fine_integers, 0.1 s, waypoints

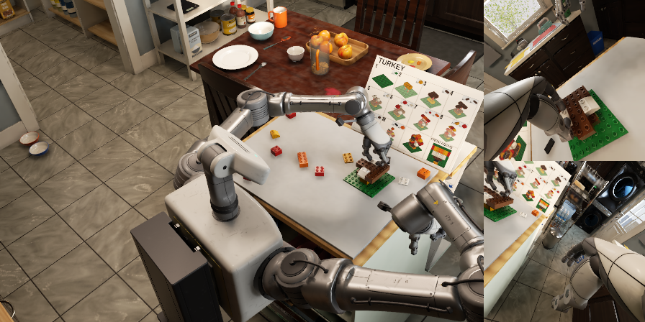R 503 -260 156, 0 0 -100, 100 0 0, 74, tips 11 6 134, 25 96 135, 7 96 135, -11 43 71. L 704 98 84, -1 3 -100, -8 100 3, 8, tips 17 -34 123, 18 -69 124, 7 -48 68, -12 -46 60. Base. Camera -313 -732 1291, 38 64 -67, 80 -59 -11
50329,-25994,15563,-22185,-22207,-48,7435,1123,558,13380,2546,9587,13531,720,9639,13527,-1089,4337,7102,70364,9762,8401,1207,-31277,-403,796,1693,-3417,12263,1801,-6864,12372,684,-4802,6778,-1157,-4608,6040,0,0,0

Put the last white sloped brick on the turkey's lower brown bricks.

50332,-25929,15578,-22166,-22234,-51,7572,1150,525,13383,2595,9571,13531,716,9570,13530,-1093,4421,6984,70324,9771,7894,1142,-31295,-186,0,1792,-4102,12055,1934,-6250,12136,686,-4804,6769,-1160,-4611,6032,23,-99,2
